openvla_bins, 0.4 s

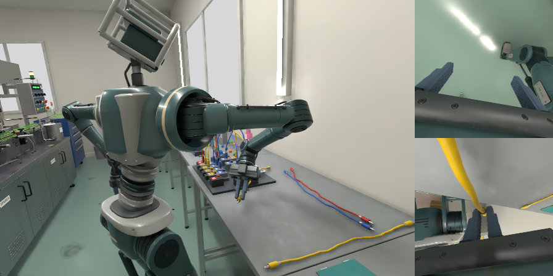R 124 220 850, -25 86 -45, 91 5 -42, 12. L -445 314 1170, 7 97 21, 73 10 -68, 110. Base. Camera 1332, -6 -97 -22

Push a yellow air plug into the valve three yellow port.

171 50 136 159 150 116 1 128 128 128 128 128 128 255 128 128 128
